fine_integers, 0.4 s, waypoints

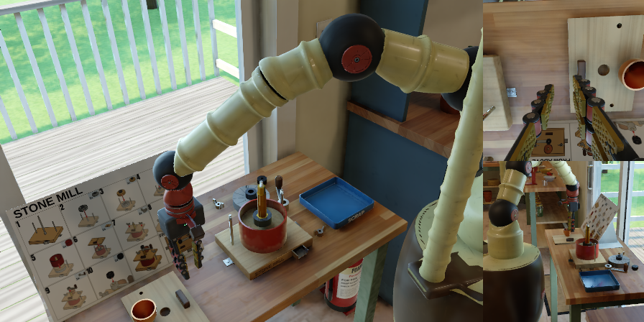R 214 665 118, 0 0 -100, -36 93 0, 29. Camera -508 666 892, 81 -16 -56, -23 -97 -5
21405,66467,11781,5816,-30854,57,2866

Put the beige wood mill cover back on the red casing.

19484,69676,6413,5820,-30898,-37,2867
